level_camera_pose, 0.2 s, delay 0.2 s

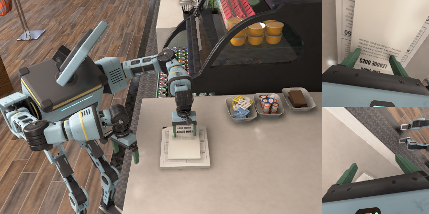R -219 929 1016, 0 100 0, -77 0 64, 110. L 41 1011 1234, 0 100 -1, -100 0 -1, 84. Camera 1049, -4 56 83, 100 8 0
R445732504500600500423500564110 L510753559500600499400500499084

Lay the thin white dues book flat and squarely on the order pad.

L505737564500600499400500499104
